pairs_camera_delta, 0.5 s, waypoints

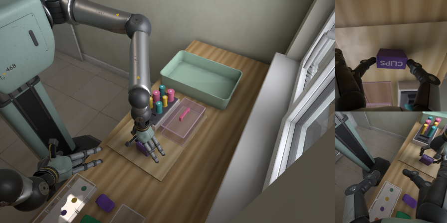R -330 146 735, -4 -20 98, 100 0 4, 52, tips 0 -35 145, 23 103 129, 0 34 146, -23 101 131. L -109 153 987, -4 64 77, -75 -53 39, 71, tips 0 47 146, 23 -102 129, 0 -42 147, -23 -98 133. Base. Camera 923, 4 -64 -77

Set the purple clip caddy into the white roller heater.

R: position x=+0 y=+0 z=+0 grip=+1 thumb thumb_x=+0 thumb_y=-1 thumb_z=+0 index index_x=+0 index_y=+0 index_z=+0 middle middle_x=+0 middle_y=+0 middle_z=+0 ring ring_x=+0 ring_y=+2 ring_z=-1 | L: position x=-1 y=+4 z=+4 rotation rx=-0.1 ry=+0.1 rz=+0.0 grip=-20 thumb thumb_x=+0 thumb_y=-9 thumb_z=-1 index index_x=+0 index_y=+5 index_z=+5 middle middle_x=+0 middle_y=+23 middle_z=-4 | base forward=+0 left=+0 turn_left=+0.0
